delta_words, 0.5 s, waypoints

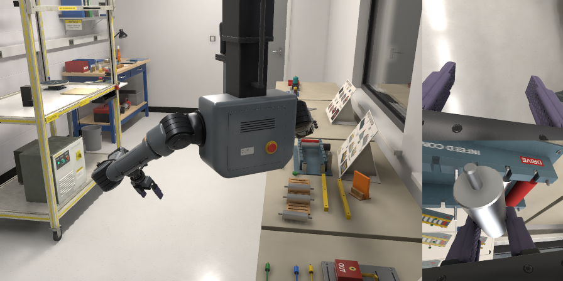R 488 663 2204, 62 77 17, -26 -1 97, 35. L -291 870 1809, 38 85 37, 86 -16 -49, 94. Base. Camera 1657, 0 31 95, 100 0 0

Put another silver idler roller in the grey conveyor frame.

R right 83 down 27 near 25 tipnear 1 cw 21 close 10 L right 0 B500500500
